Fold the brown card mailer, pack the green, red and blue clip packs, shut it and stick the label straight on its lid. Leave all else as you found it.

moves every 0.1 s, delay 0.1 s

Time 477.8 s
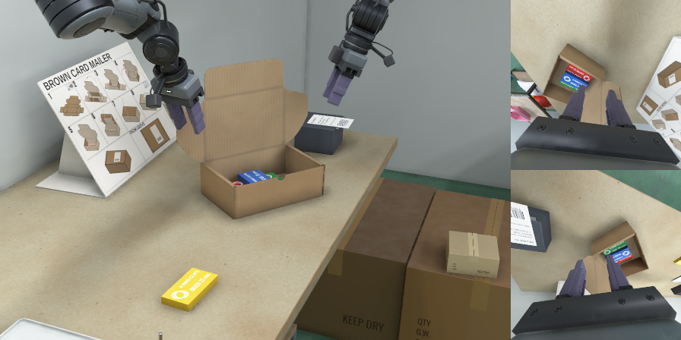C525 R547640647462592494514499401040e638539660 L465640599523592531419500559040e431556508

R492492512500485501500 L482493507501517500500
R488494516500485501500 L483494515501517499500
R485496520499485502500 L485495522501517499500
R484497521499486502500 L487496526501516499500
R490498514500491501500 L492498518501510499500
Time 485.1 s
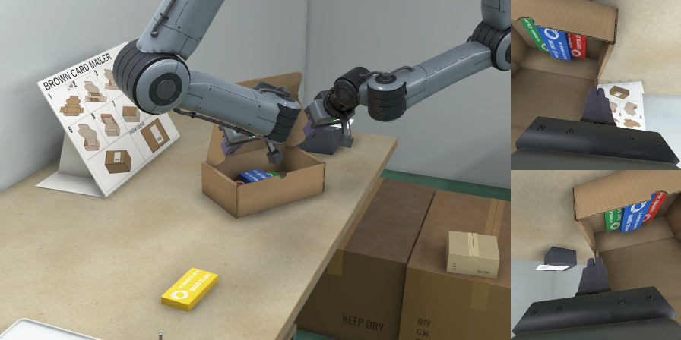C525 R533655627463567564412498452002e629595603 L486654600461566564415501447002e460586506

R504517494516501509500e497506461 L504519494515500509500e531514494
R503517495516500509500e492505462 L503519495515500509500e539515490
R504517495515500508500e487504464 L504518495513500509500e541514492
R503511496509500505500e489502477 L503512496508500506500e528508497
Le511503499
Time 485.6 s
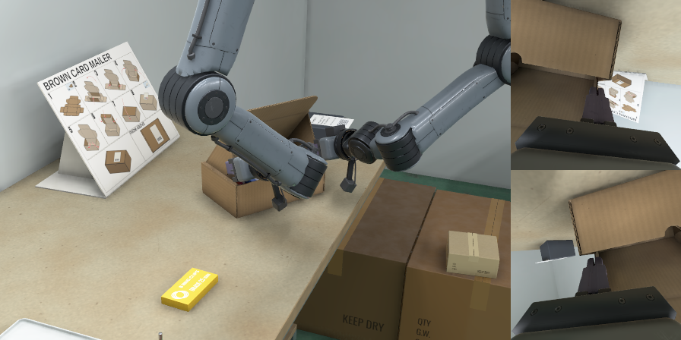C525 R535664624454537581413497451002e625598583 L488664597452536580415503447002e479594503

hold
hold
L499502502499500500512
L500501500e503499495
L509493486498501501500e508496477
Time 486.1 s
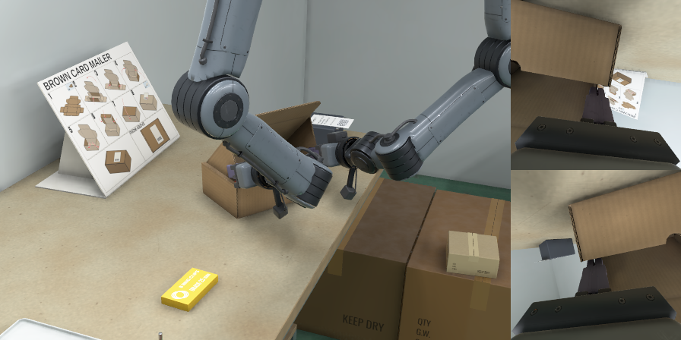C525 R535665623453534581413497451002e624598581 L489664596451533580415503447002e482595503

L519484470495503502540e511491461
L522479467492505505540e506487458
L514478476489507508540e497487469
L509478485488508509529e490488479
L508480487487508509500e492489482
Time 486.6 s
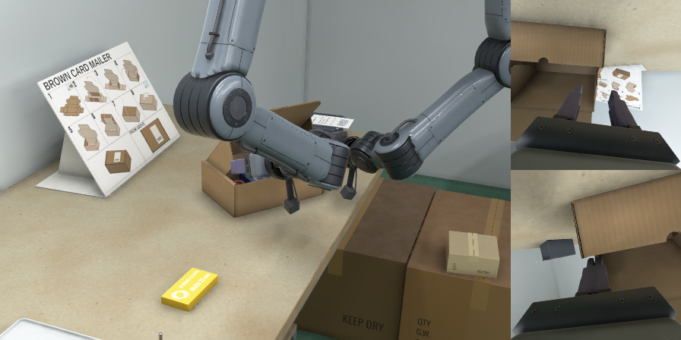C525 R535665623453535581413497451002e625598581 L497654582454542579411485456063e483589484

L508481488487508509500e498489481
L508481490487508509500e502490481
L507480493488508509500e503491484
L507480496488509509500e502493489
L507479499488510509500e505495491
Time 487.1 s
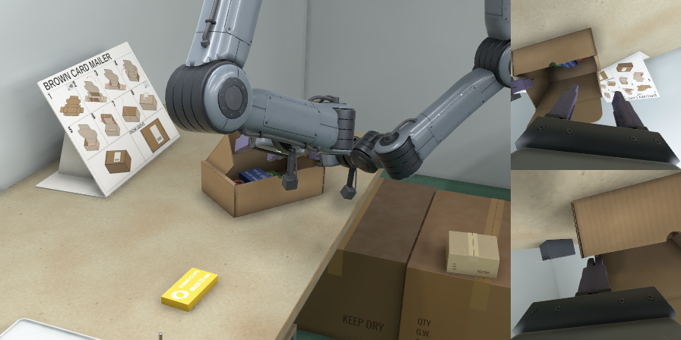C525 R535665623453535581413497451002e624598581 L501643577458553574411460478064e483583475

L508479503488510509500e510498492
L508478507488510509500e512501496
L508478509489510508500e515502498
L507478509489510508500e522503498
L508478510488510508500e530504498
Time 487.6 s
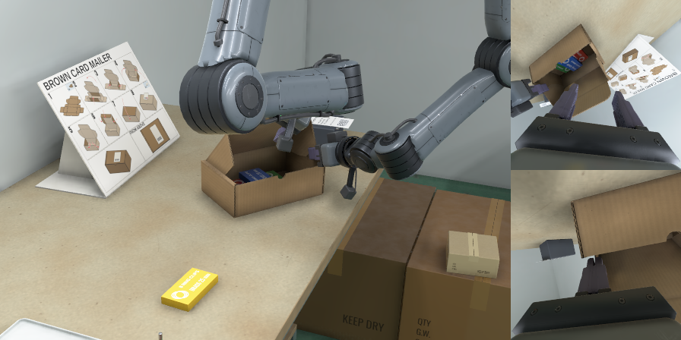C525 R535665623453535581413497451002e625598582 L505630580463563569417444506064e490583472

L508478511488511508500e537505501
L507479512489511509500e543506504
L505482514489511509500e546506510
L504486517489511508500e549506517
L502492524490511509500e550505523
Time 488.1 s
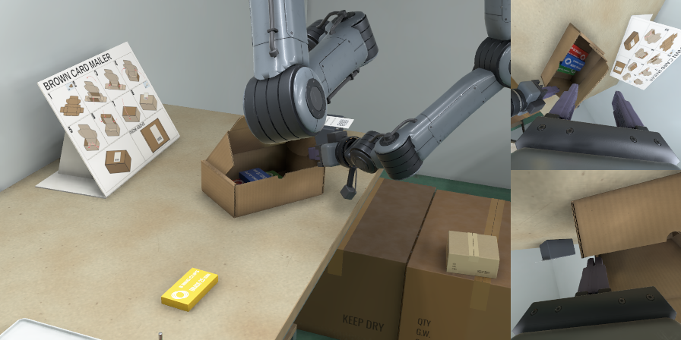C525 R535665623453535581413498451002e625598581 L509621587466570562430437533064e509586474

L500497529491512509500e547505529
L498502533491513509500e532509536
L496506535491513509500e509516544
L495506537491513508500e499517547
L497507534492512508500
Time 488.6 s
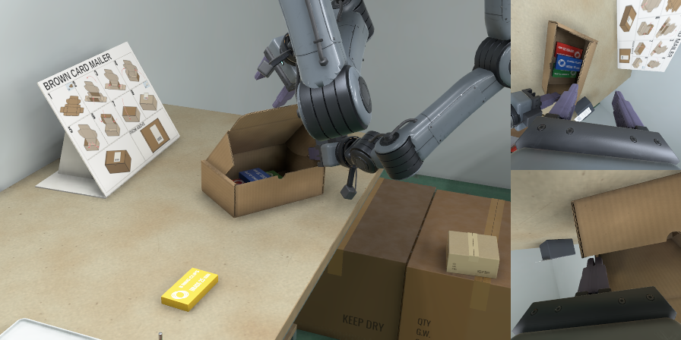C525 R535665623453535581413498451002e624598581 L508621604467575557452434559064e528591492

L503513513496507505500
L508519491
L509521483
L507520488499500499500
L505522493498500499500
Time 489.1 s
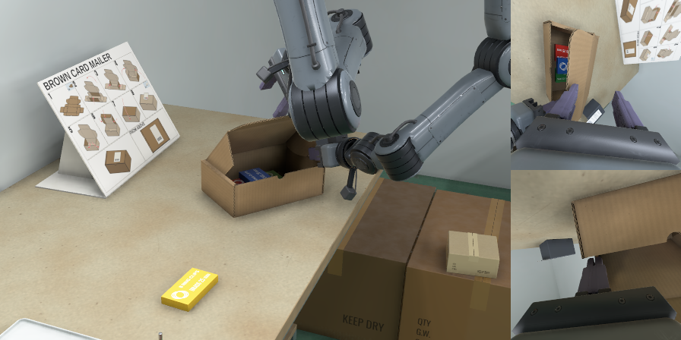C525 R535665623453534582413498451002e624598581 L510629606468576556462435566063e525593496

L503524495497500498500
L500524499495500497500
L498524503493500496500
L497525505490500494500
L496525506488500492500
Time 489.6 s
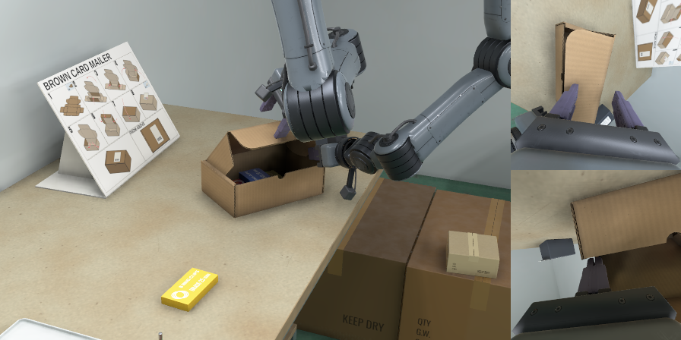C525 R535665623453534582413498451002e624598581 L510643607473584547458446573063e524595500

L494521509487500492500
L492516512488500492500
L492514513488500492500
L493513511488500493500
L495507507
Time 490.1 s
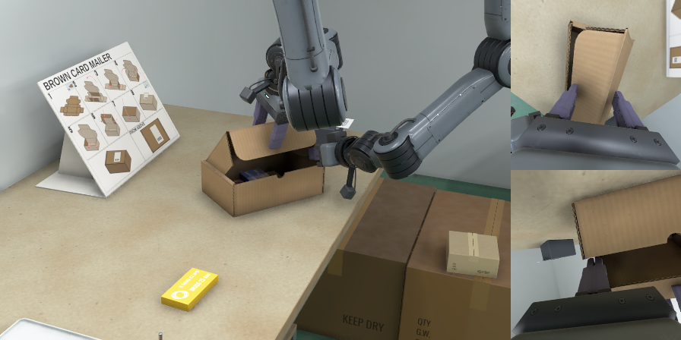C525 R535665623454535582412498452002e624598581 L507652612486596525452471583064e522598520

L498502503498499499500
hold
L499500501501500500482
hold
hold
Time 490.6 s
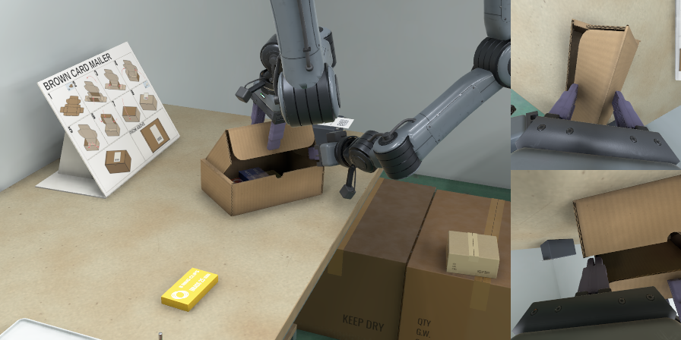C525 R535665623454535582412498452002e624598581 L507653613487596524452473583064e522598522

hold
R500499501501500501500
hold
hold
L501501499499500500500
hold
